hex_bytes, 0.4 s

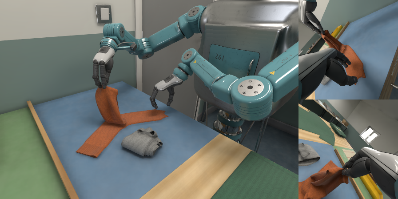R -162 239 558, -7 96 -26, -26 -27 -93, 0, tips 16 38 125, 22 51 126, 4 47 126. L 62 362 640, -4 100 -2, 96 4 27, 44, tips 15 -17 125, 21 -76 125, 4 -77 126. Base. Camera 1216, 1 47 88, 100 -2 0

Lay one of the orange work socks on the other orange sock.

802A3FC14803879661FEF80080080080080080080080080080080080080080080088B800800800800800800800800800800800800
